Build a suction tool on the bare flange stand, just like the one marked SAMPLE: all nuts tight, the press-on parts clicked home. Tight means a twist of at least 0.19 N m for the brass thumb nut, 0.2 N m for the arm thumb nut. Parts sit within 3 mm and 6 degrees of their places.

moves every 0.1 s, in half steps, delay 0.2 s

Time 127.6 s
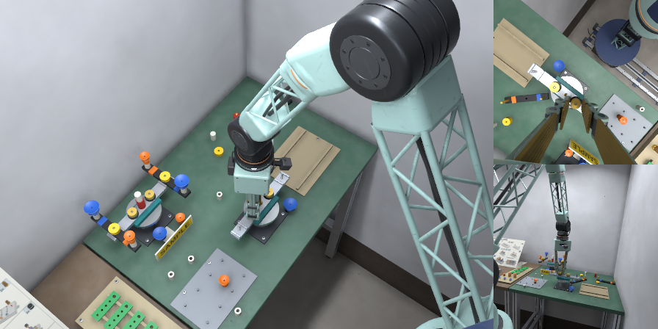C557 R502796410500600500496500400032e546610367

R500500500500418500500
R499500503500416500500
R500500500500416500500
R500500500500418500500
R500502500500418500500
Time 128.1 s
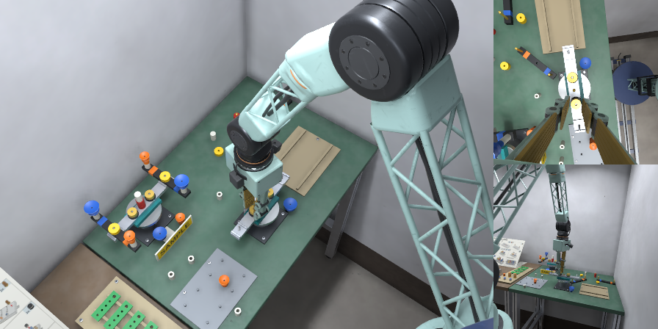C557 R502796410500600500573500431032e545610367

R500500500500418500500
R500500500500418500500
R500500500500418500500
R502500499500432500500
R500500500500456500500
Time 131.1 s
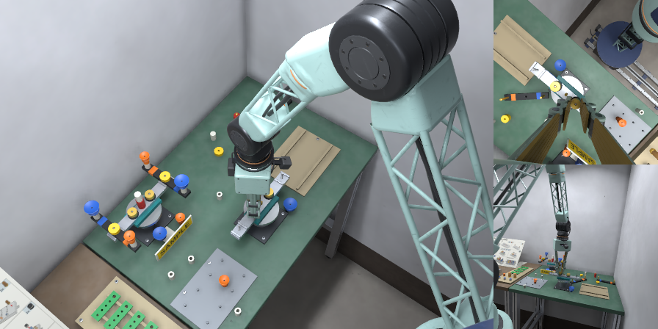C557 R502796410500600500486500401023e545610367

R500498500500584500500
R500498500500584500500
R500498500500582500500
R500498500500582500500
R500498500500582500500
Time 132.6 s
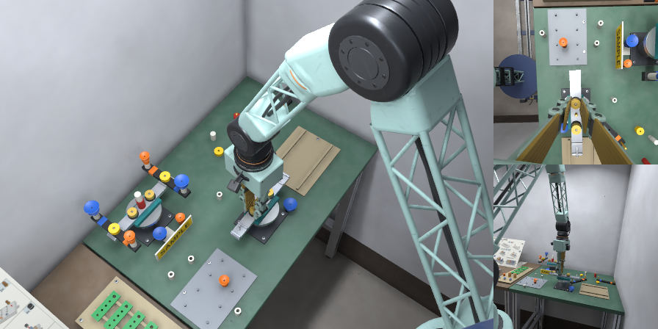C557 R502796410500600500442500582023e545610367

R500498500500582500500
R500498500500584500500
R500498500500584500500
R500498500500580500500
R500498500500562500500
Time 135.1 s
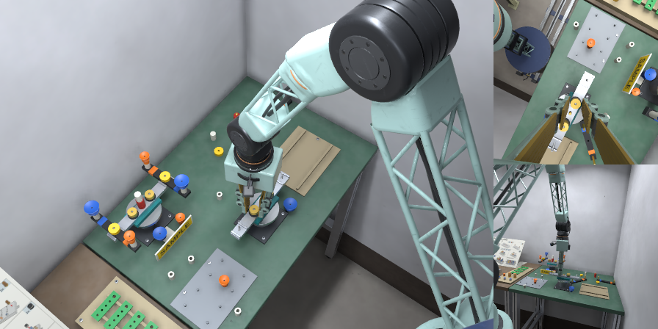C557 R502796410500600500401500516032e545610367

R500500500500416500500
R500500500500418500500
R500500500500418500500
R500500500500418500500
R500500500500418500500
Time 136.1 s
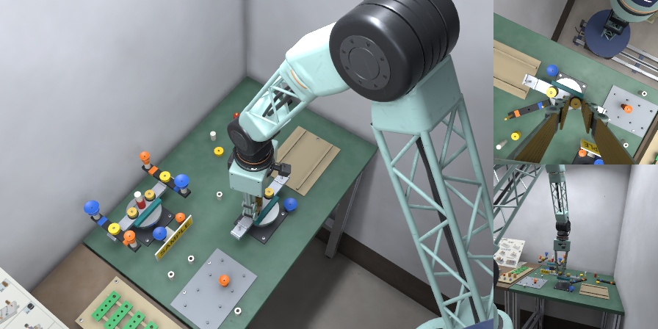C557 R502796410500600500481500402032e545610367

R501500502500418500500
R501500502500418500500
R500500500500418500500
R499500498500418500500
R500500500500418500500
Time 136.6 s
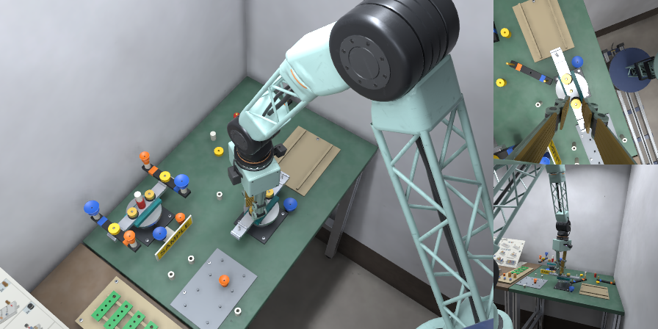C557 R502796410500600500555500416032e545610367

R500500500500418500500
R500500500501418502500
R500500500501416502500
R500500500500418500500
R500500500500418500500
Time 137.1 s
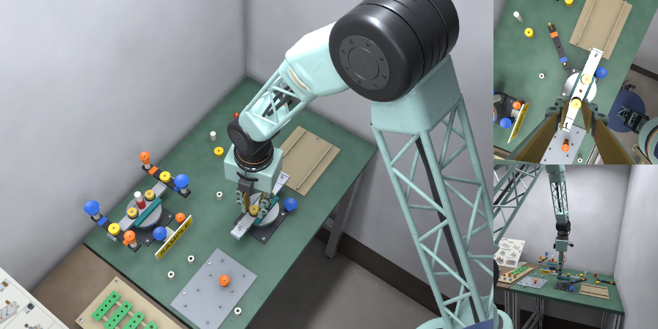C557 R502796410500600500598500478032e546610367

R500500500500434500500
R502500499500456500500
R500500500500478500500
hold
hold
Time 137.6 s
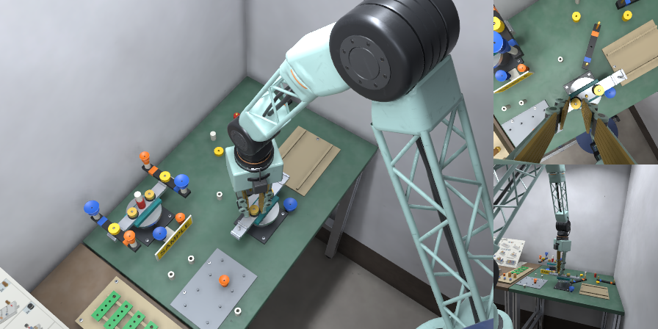C557 R502796410500600500596500528032e546610367

R500500500500500500485
R500500500
hold
hold
hold
hold
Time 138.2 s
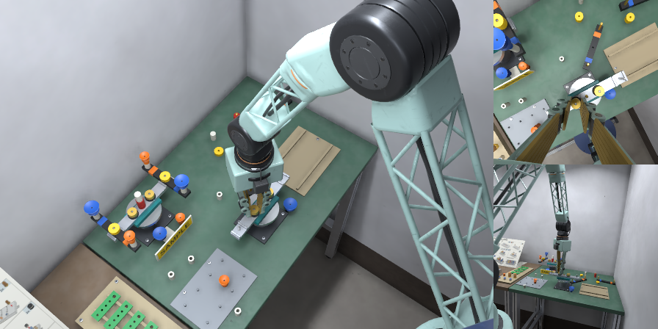C557 R502796410500600500596500529023e546610367

R500500500500534500500
R500500500500568500500
R500500500500584500500
R500500500500584500500
R500500500500582500500
R500500500500582500500
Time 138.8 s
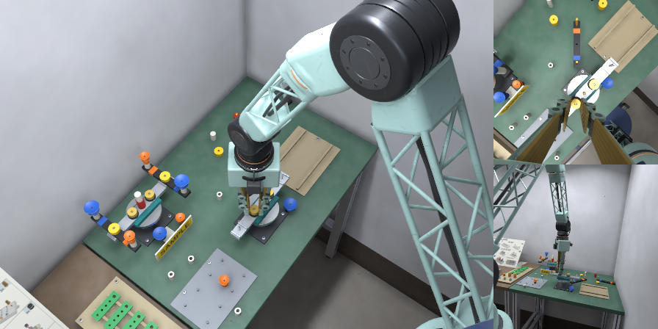C557 R502796410500600500598500482023e546610367

R500500500500582500500
R500500500500582500500
R500500500500582500500
R500500500500584500500
R500500500500584500500
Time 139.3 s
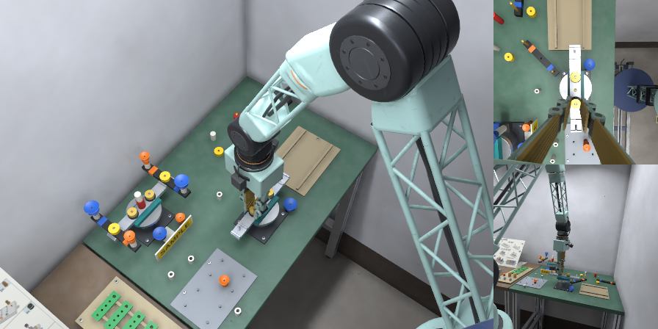C557 R502796410500600500559500419023e545610367

R500500500500582500500
R500500500500582500500
R500500500500582500500
R500500500500582500500
R500500500500582500500
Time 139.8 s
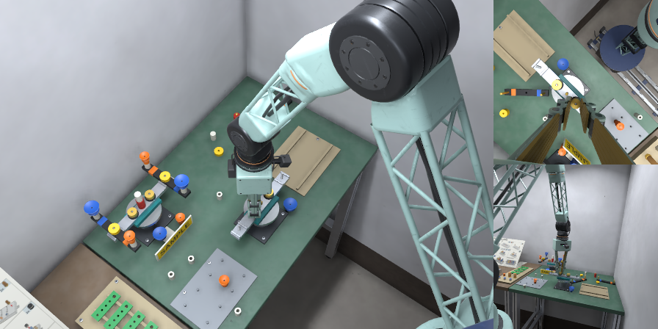C557 R502796410500600500485500401023e545610367

R500500500500582500500
R500500500500582500500
R500500500500584500500
R500500500500584500500
R500500500500582500500
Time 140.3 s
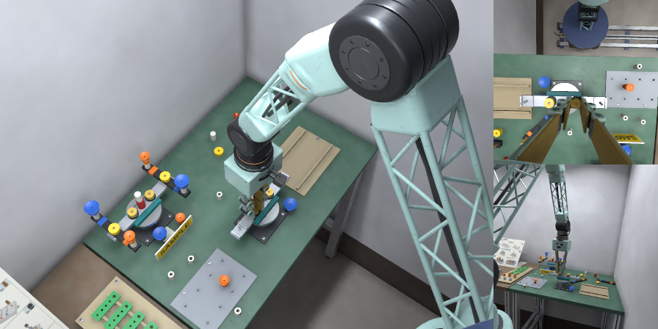C557 R502796410500600500421500439023e545610367

R500500500500582500500
R500500500500582500500
R500500500500582500500
R500500500500582500500
R500500500500584500500
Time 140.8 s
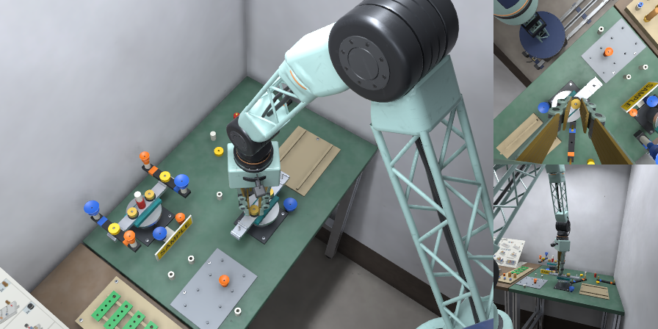C557 R502796410500600500400500503023e545610367

R500500500500584500500
R500498500500582500500
R500498500500582500500
R500498500500582500500
R500498500500582500500
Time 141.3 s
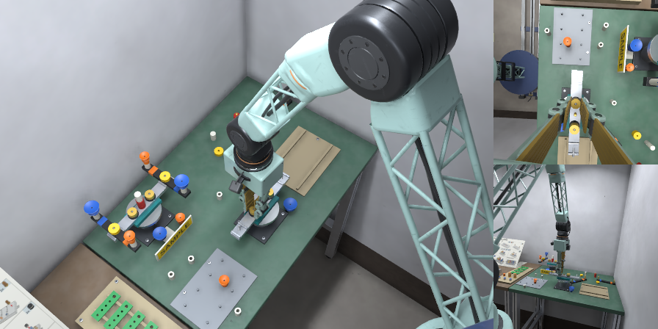C557 R502796410500600500436500577023e545610367

R500498500500582500500
R500498500500584500500
R500498500500584500500
R500498500500580500500
R500498500500562500500
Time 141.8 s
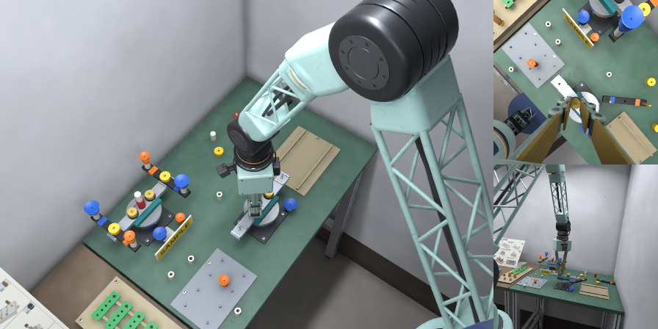C557 R502796410500600500508500600023e545610367

R500498500500540500510
R500498500500518500509
hold
R500500500500500500500
R500502500500498500500
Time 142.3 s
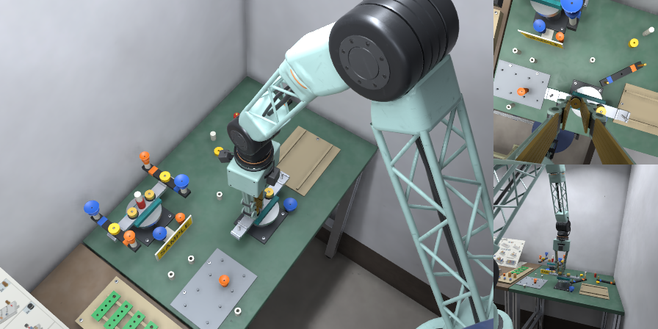C557 R502796410500600500547500588033e546610367

R500500500500472500500
R500500500500438500500
R500500500500418500500
R500500500500414500500
R500500500500416500500
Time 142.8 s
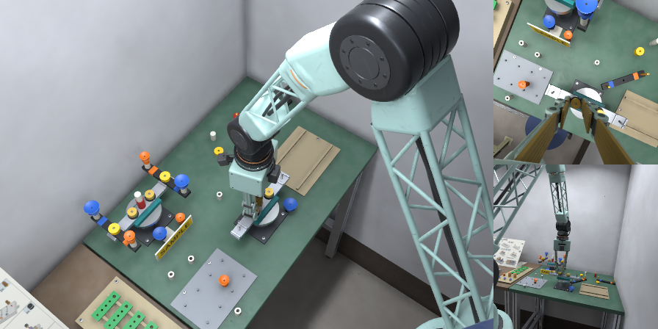C557 R502796410500600500527500596032e545610367

R500500500500416500500
R500500500500416500500
R500500500500416500500
R500500500500414500500
R500500500500414500500
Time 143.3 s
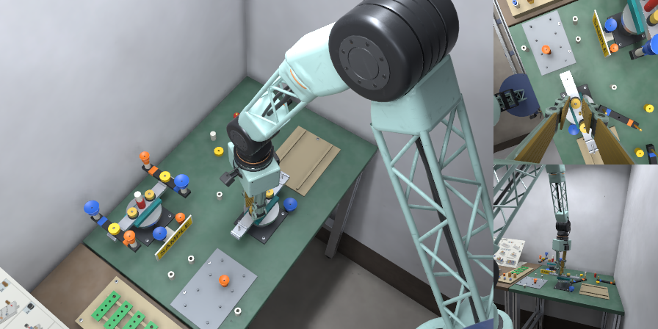C557 R502796410500600500444500583032e545610367

R500500500500416500500
R500500500500416500500
R500500500500416500500
R500500500500416500500
R500500500500416500500
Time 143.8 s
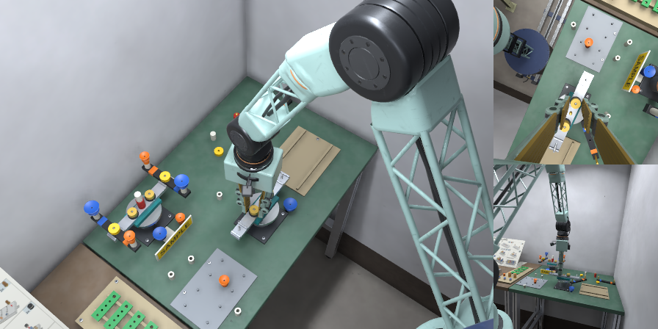C557 R502796410500600500402500519032e545610367

R500500500500416500500
R500500500500416500500
R500500500500416500500
R500500500500418500500
R500500500500420500500
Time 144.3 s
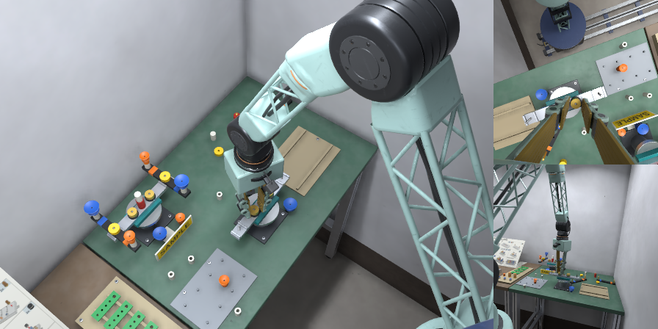C557 R502796410500600500417500444032e545610367

R500500500500420500500
R500500500500420500500
R500500500500420500500
R500500500500418500500
R500500500500418500500
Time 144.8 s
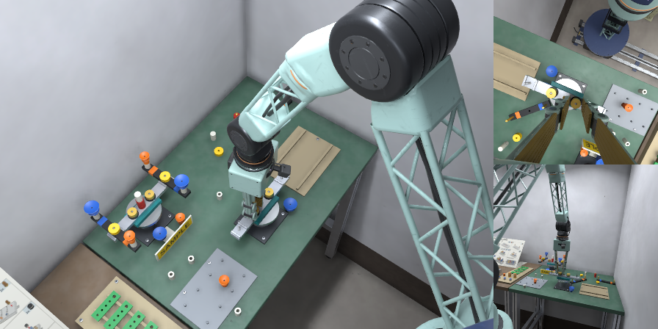C557 R502796410500600500478500403032e545610367

R500500500500420500500
R500500500500420500500
R500500500500420500500
R500500500500420500500
R500500500500422500500
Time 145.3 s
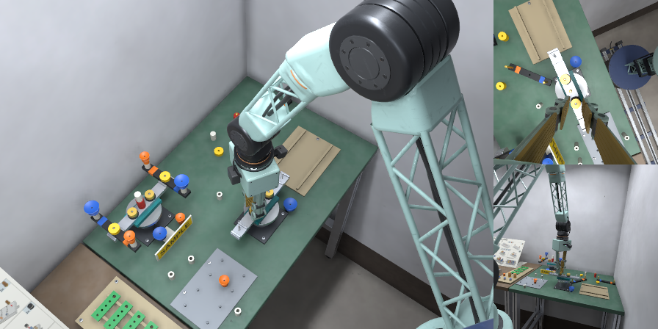C557 R502796410500600500551500414032e545610367

R500500500500438500500
R500500500500462500500
R500500500500482500500
hold
hold
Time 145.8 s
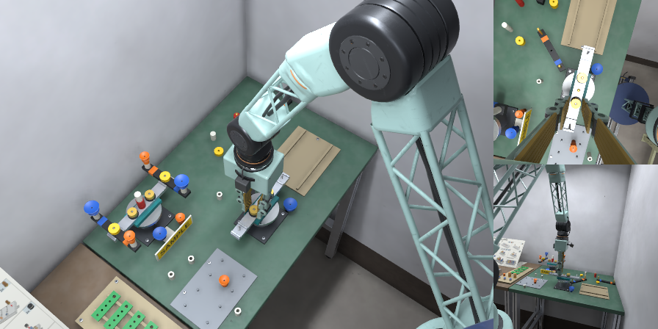C557 R502796410500600500588500452032e545610367

R500500500500500500479
hold
hold
hold
hold
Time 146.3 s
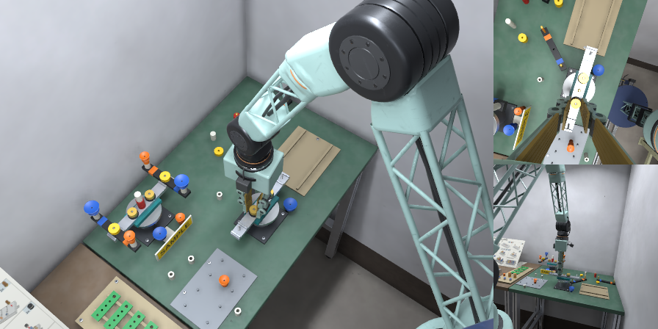C557 R502796410500600500589500453023e545610367

hold
R500500500500536500500
R500500500500570500500
R500500500500584500500
R500500500500584500500
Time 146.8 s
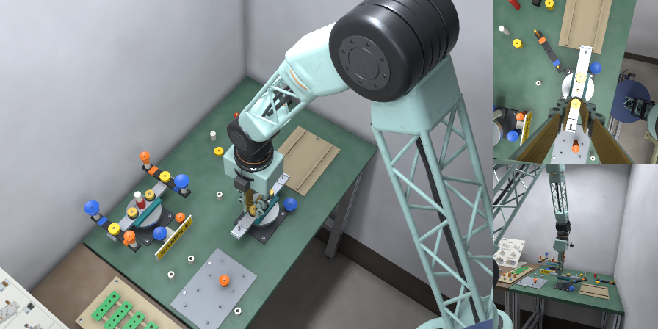C557 R502796410500600500579500439023e545610367

R500500500500584500500
R500500500500584500500
R500500500500584500500
R500500500500584500500
R500500500500584500500
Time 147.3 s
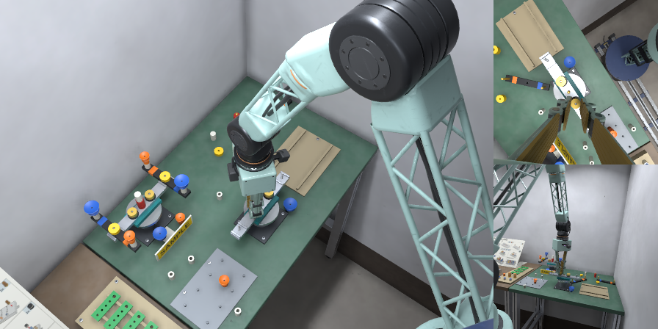C557 R502796410500600500505500400023e545610367

R500500500500584500500
R500500500500584500500
R500500500500584500500
R500500500500584500500
R500500500500584500500
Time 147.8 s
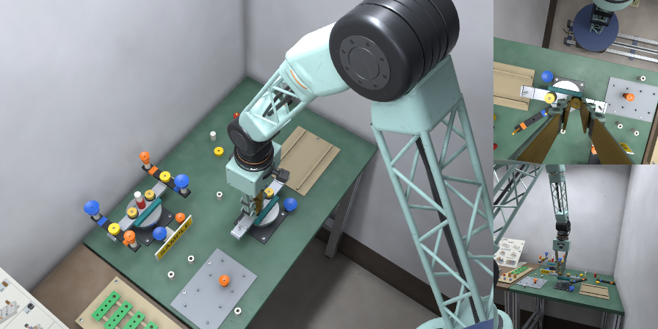C557 R502796410500600500434500425023e545610367

R500500500500584500500
R500500500500584500500
R500500500500584500500
R500500500500582500500
R500500500500582500500
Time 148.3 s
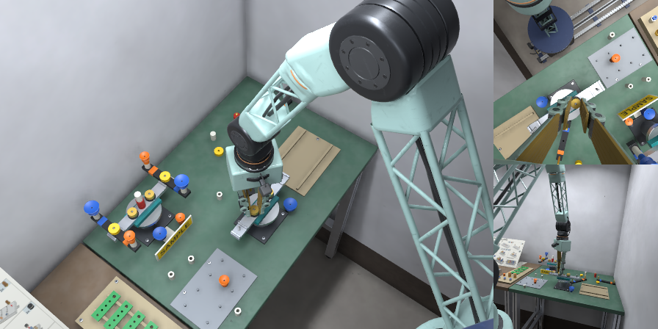C557 R502796410500600500401500486023e545610367

R500500500500584500500
R500498500500584500500
R500498500500584500500
R500498500500586500500
R500498500500584500500
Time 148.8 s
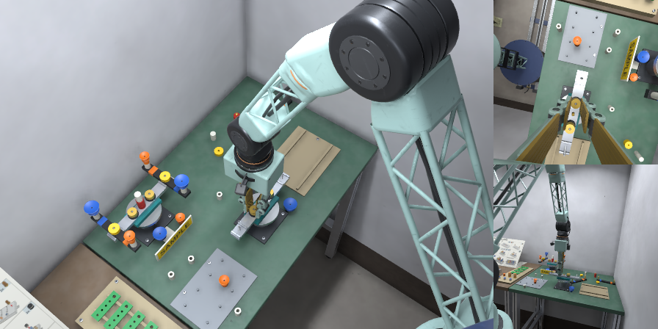C557 R502796410500600500424500565023e545610367

R500498500500564500500
R500498500500542500500
R500498500500522500500
hold
hold
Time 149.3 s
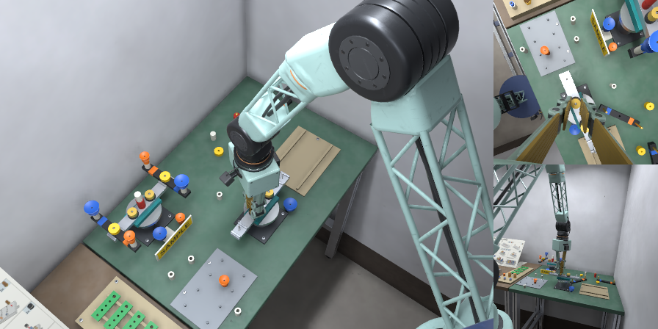C557 R502796410500600500463500593023e545610367

hold
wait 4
R500498500500504500510
hold
hold
hold
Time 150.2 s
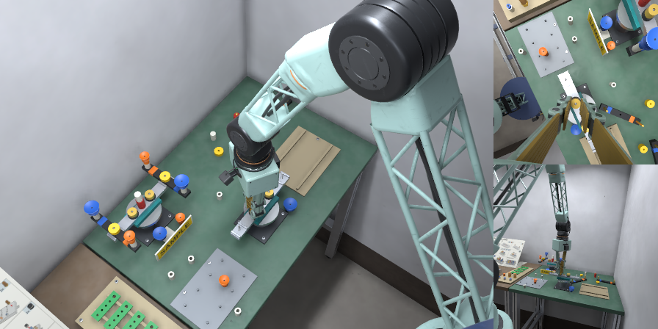C557 R502796410500600500464500593033e545610367

R499494503
R499476510
R496462527
R493460558500498500500
R486468591500496500503
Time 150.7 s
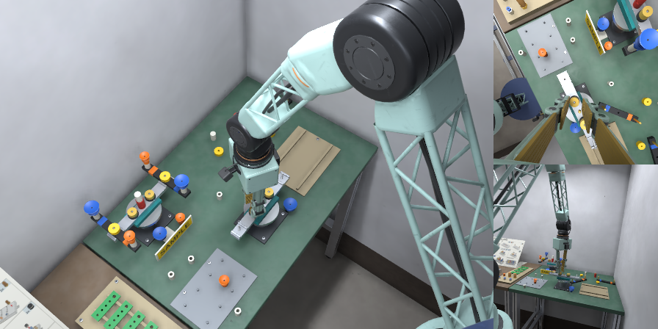C557 R502792411500600500465500594034e547609366

R485480614500496500500
R484492624500494500500
R483500626500492500500
R483502626503492501500
R483502626504492499500
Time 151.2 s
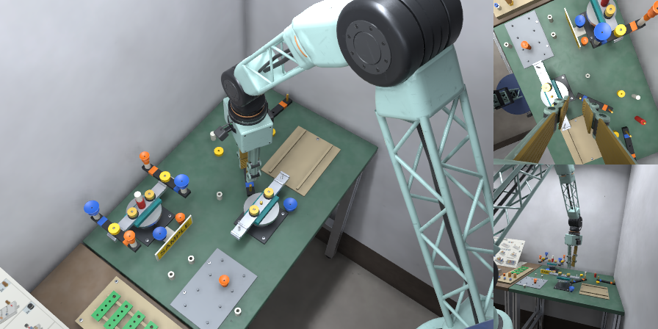C557 R498786441500600498460502592037e548615379

R483502626504492499500
R482504628506492501500
R483502626506494501500
R483504626506494501500
R483512626506492501500
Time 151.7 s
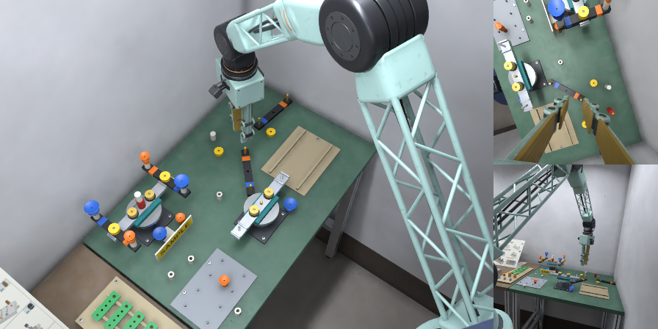C557 R494786473501600498454502589037e545629398

R485528621506492501500
R484550609504494502500
R487578585
R493590558507498503500
R496584529
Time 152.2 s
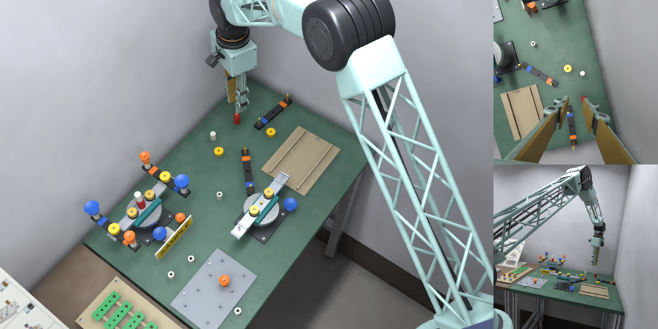C557 R490795502501600497450504586037e541651417

R499560513
R501534504
hold
R500502500
hold
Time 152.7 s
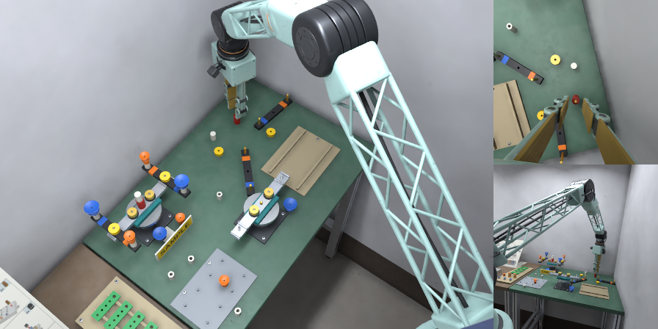C557 R489809506500600499449501586037e539659422

hold
hold
hold
R499502498
hold
hold
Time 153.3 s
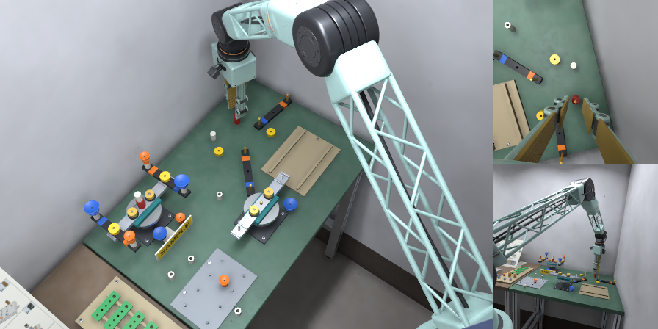C557 R489809506500600500449500586037e539658422

hold
R500522500
R500542500
R500550500
R500538500
R500520500
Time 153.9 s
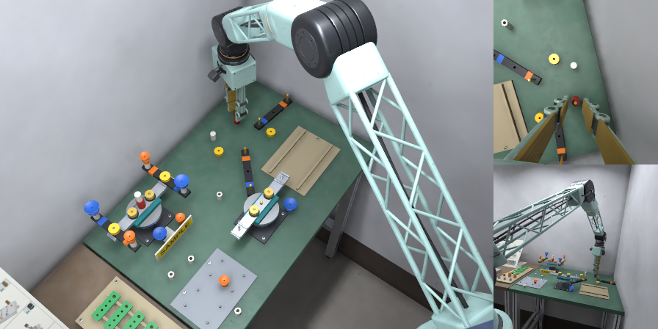C557 R489815506500600500449500586037e538662424

R500508500
hold
R500500500500500500473
hold
hold
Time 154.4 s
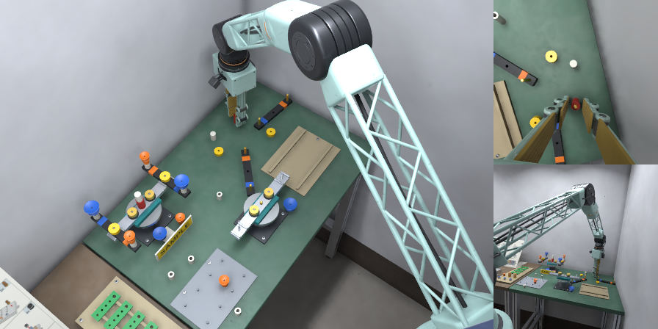C557 R489818506500600500449500586037e537664424

R500498500
hold
hold
hold
hold
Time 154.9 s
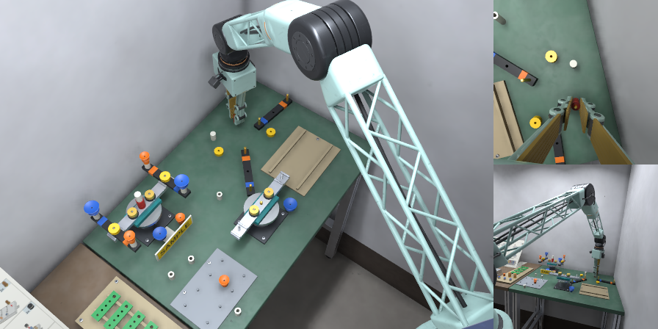C557 R489818506500600500449500586020e537664425

R500480500
R500454500
R501418497
R502398492500498500500
R505386475499492498500
R509388453499486498500
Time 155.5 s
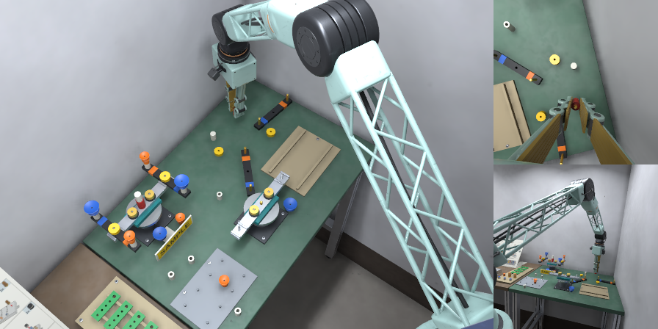C557 R489804505499600501449499586020e540655419

R516414420496480498500
R522442392496474498500
R523474376496472498500
R526490370495470496500
R526500370495470496500
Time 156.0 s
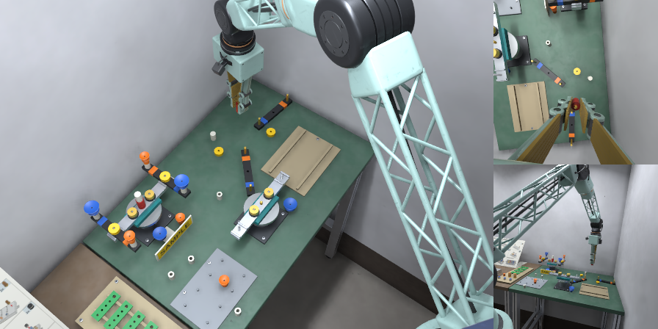C557 R493784487499600502435498576020e545635405

R526500370493470497500
R526500370493470497500
R526502370493470497500
R526502370494470499500
R526504370494472499500
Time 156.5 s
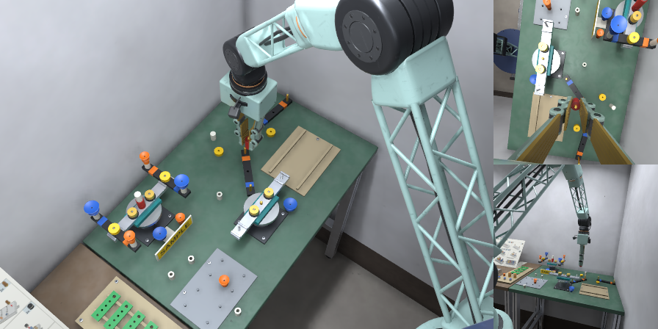C557 R500784453499600502417498556020e550618385

R527510374493478497500
R523520386495484496500
R517532417
R511540447494496499500
R505532475
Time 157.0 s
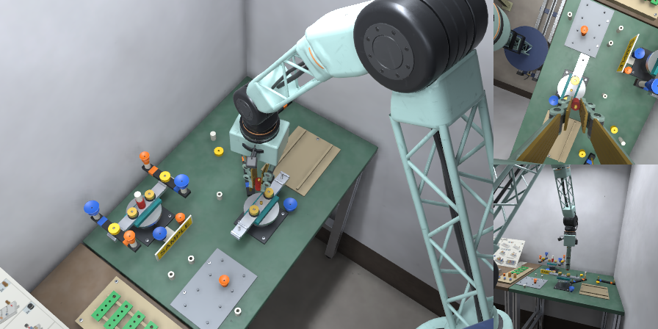C557 R506787421500600502408499538020e553607368

R502516492
hold
hold
hold
R500506500
